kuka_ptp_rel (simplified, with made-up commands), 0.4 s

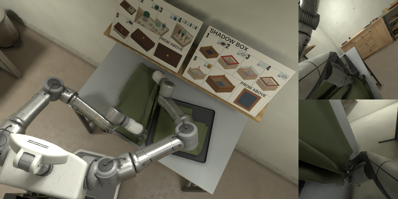R joints 65 69 -97 90 25 -11 22, 748 -375 842, 49 -29 -82, 50 87 -1, 0, tips 19 52 131, 29 62 136, 7 55 133, -11 55 131. L joints 70 6 -91 102 44 -26 24, 342 -334 857, -8 -34 -94, 20 91 -35, 0, tips 17 -40 136, 25 -54 136, 10 -56 137, -11 -51 131. Torso joints 707. Base. Camera 42 -335 2322, 34 0 -94, 22 -97 8

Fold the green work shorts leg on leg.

R: PTP_REL {A1 -2.89, A2 0.57, A3 1.42, A4 -4.29, A5 1.13, A6 12.83, A7 -2.17}
R: GRIP(0.2)
L: PTP_REL {A1 5.32, A2 -2.67, A3 -1.60, A4 -1.23, A5 4.82, A6 -4.90, A7 1.67}
